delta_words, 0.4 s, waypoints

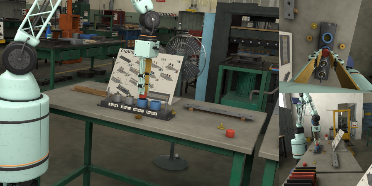R 47 358 1611, -1 100 0, -44 0 -90, 35. Base. Camera 481, 2 23 97, 100 -8 0

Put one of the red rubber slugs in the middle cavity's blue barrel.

R right 1 down 3 away 1 tipaway 0 close 8
